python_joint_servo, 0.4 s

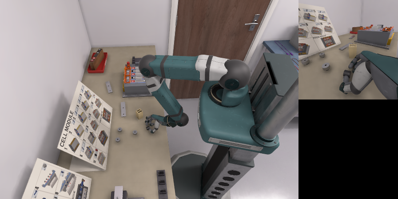R joints 9 92 125 -92 58, 402 -18 -2, 54 43 -73, 62 -78 0, 17, tips 17 25 106, 17 70 108, 6 44 74. Torso joints 845. Base. Camera 244 579 936, 16 -65 -74, -97 -22 -1
arm.servo_j([0.160, 1.612, 2.177, -1.599, 1.007])
arm.gripper.move(0.017)
arm.move_thumb(0.017, 0.025, 0.106)
arm.move_index(0.017, 0.070, 0.108)
arm.move_middle(0.006, 0.044, 0.074)
torso.move(0.845)
base.move(0.000, 0.000, 0.000)

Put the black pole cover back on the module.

arm.servo_j([0.154, 1.634, 2.144, -1.592, 0.998])
arm.move_thumb(0.017, 0.024, 0.107)
